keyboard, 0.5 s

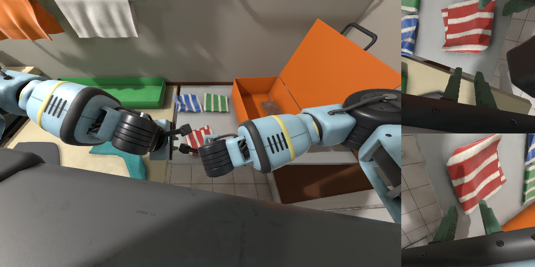R 37 466 224, 1 86 51, -5 -51 86, 38. L -92 418 227, 19 90 39, 2 39 -92, 23. Base. Head 9 57. Camera 1306, 0 84 54, 100 0 0

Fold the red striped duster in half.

R> a16 f10 w7 k15 q2
